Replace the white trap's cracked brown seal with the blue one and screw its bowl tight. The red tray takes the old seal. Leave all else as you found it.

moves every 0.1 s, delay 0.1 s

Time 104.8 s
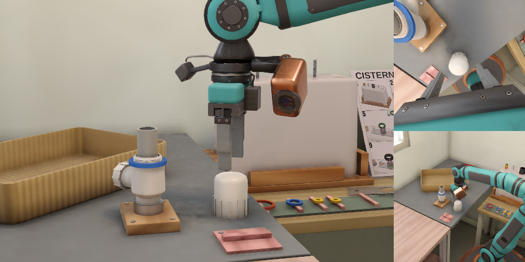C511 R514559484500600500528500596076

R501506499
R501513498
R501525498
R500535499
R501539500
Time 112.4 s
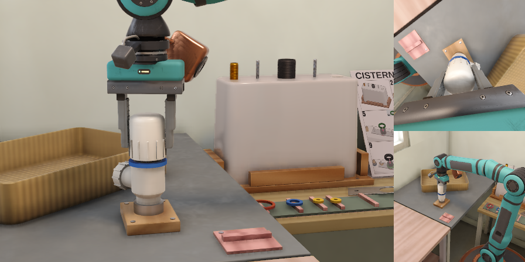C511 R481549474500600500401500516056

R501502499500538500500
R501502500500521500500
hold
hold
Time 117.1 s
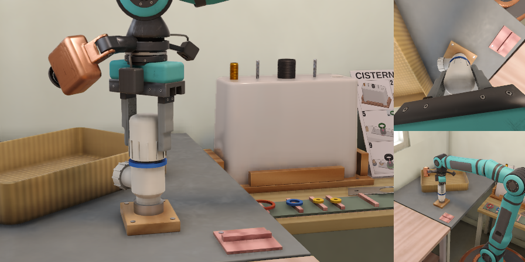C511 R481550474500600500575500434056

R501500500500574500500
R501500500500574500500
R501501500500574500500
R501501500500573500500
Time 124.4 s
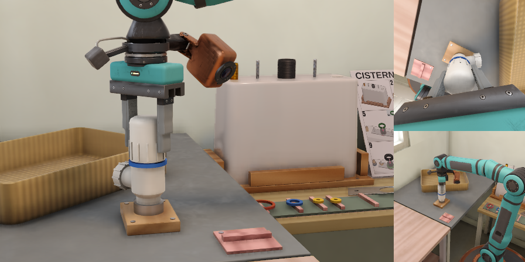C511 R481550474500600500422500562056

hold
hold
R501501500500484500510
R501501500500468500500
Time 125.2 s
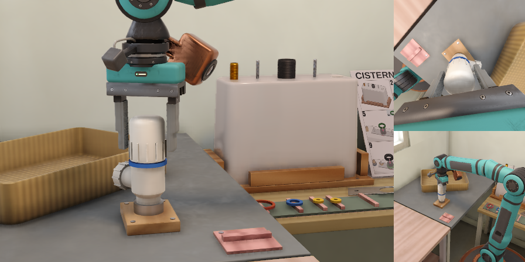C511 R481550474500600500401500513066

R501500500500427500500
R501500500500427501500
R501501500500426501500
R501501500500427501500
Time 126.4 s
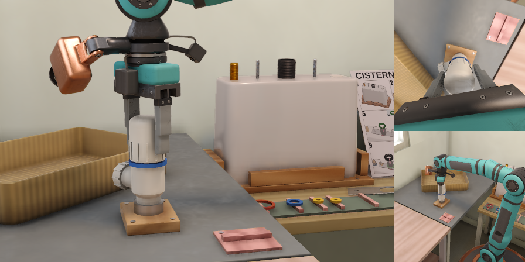C511 R481550474500600500571500430066

R501500500500427500500
R501500500500427500500
R500500500499427500500
R501501500499428500500
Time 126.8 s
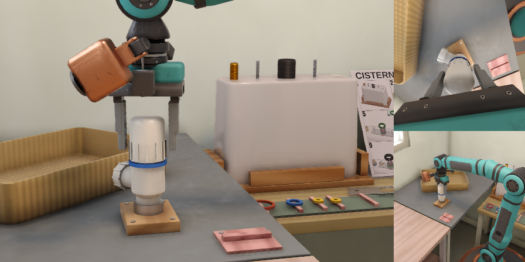C511 R481550474500600500600500505066

R501501500500434500500
R501501500500444500500
R501500500500462500500
R500500500500483500479
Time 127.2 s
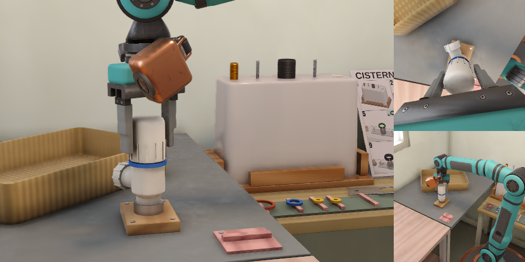C511 R481550474500600500572500570066

R501500500500508500500
R501501500500530500500
R501501500500549500500
R501501500500562500500
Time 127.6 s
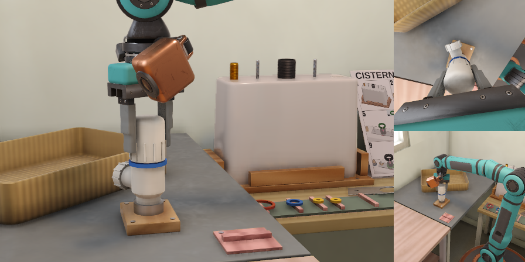C511 R481550474500600500578500563056

R501501500500569500500
R501501500500571500500
R501501500500572500500
R501501500500572500500
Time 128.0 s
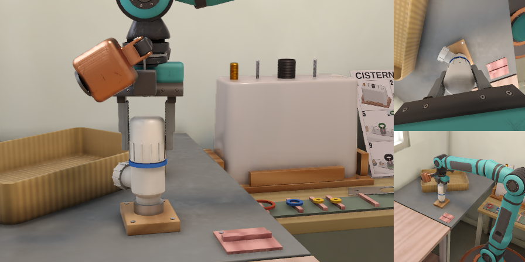C511 R481550474500600500600500492056

R501501500500572500500
R501501500500572500500
R501501500499572500500
R501501500499572500500
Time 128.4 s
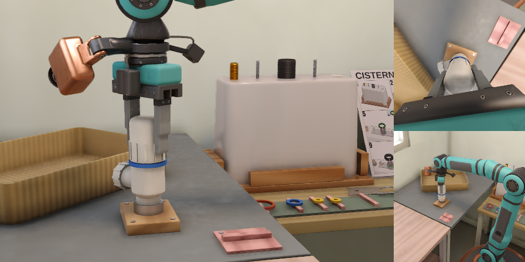C511 R481550474500600500562500422056

R501501500499572500500
R501501500499572500500
R501501500500572500500
R501501500500572500500
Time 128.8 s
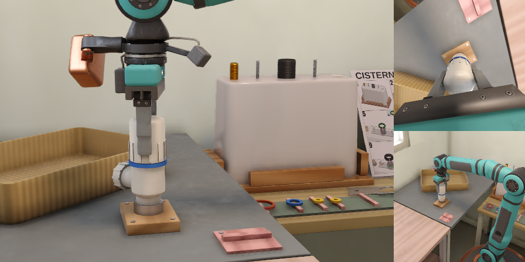C511 R481550474500600500486500401056

R501501500500572500500
R501501500500572500500
R501501500500572501500
R501501500500571501500
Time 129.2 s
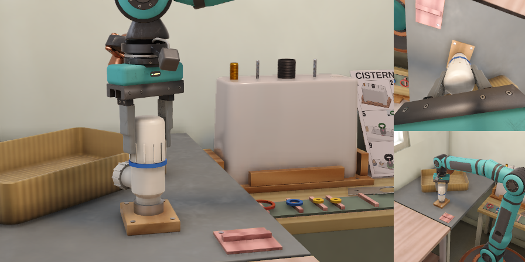C511 R481551474500600500418500442056

R501501500500565501500
R501501500500557501500
R501501500500548500500
R501501500500540500500
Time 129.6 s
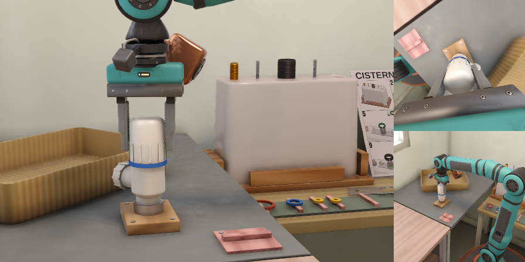C511 R481551474500600500401500511056

R501501500500532500500
R501501500500526500500
R501501500500522500500
R501501501500518500500
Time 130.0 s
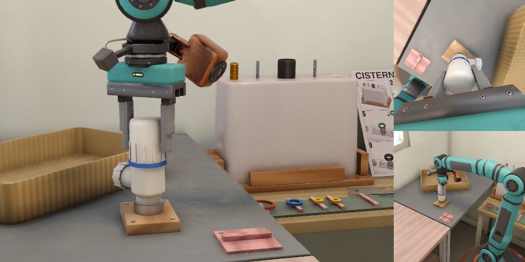C511 R481551473500600500410500543055

R501501501500514500500
hold
hold
hold
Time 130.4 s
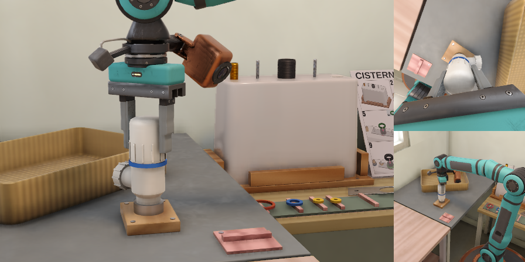C511 R481551474500600500414500551055

hold
R501500500500506500521
R501499500
R501496500
R501492500
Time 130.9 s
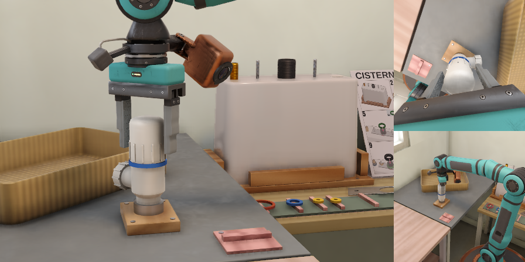C511 R481551474500600500416500554076

R501483500
R501473500
R501460500
R501451500
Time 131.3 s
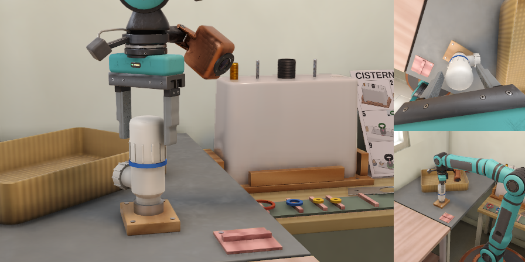C511 R481546474500600500417500556076

R501448500
R501452500
R501463500
R501475500
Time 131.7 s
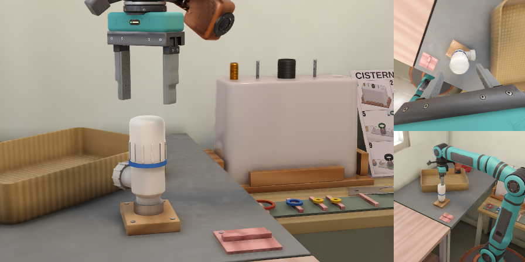C511 R481530474500600500417500556076

R501487500
hold
hold
hold
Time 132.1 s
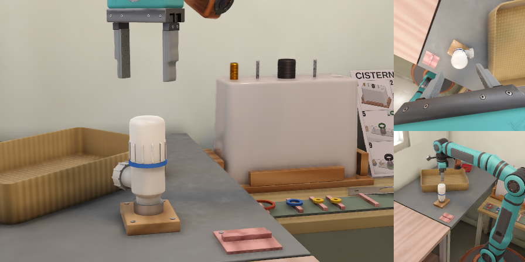C511 R481523474500600500417500556076

R501500500
hold
hold
hold
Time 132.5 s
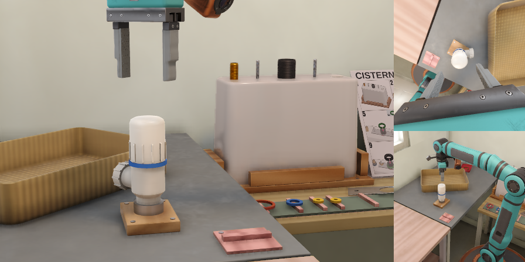C511 R481523474500600500417500556076

hold
hold
hold
hold
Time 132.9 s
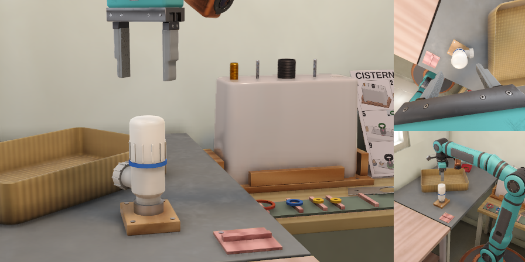C511 R481523474500600500417500556076

done
